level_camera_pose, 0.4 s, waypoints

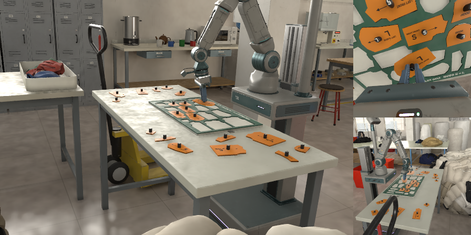R 153 431 1714, 17 98 5, -23 -1 97, 13. Base. Camera 1329, 1 30 95, 100 -4 0
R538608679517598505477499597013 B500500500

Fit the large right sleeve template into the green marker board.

R559612674518598499506500600000
